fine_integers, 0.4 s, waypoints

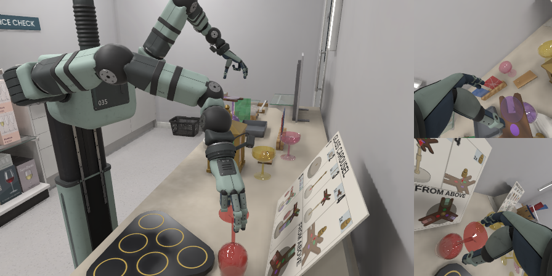R 655 -137 170, 2 -2 -100, 71 -71 3, 73, tips 13 -3 104, 20 81 105, 5 86 105, -8 34 55. L 294 559 358, 0 1 -100, -88 -48 -1, 78, tips 12 6 104, 20 -85 105, 6 -85 105, -8 -34 55. Base. Camera 881 -578 513, -52 79 -33, 84 54 -1
65548,-13732,16992,28759,11914,95,7346,1274,-261,10428,1968,8130,10533,517,8561,10523,-836,3393,5523,29378,55916,35814,-26970,15964,-6,7833,1248,603,10444,2027,-8484,10490,566,-8495,10522,-811,-3414,5502,0,0,0

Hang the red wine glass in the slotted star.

65556,-13732,16544,28750,11922,107,5648,1277,385,10425,1971,7412,10536,514,7258,10524,-835,3357,5551,29350,55939,35810,-26967,15963,-3,7853,1255,593,10448,2018,-8437,10487,559,-8541,10514,-809,-3415,5511,-8,-1,0
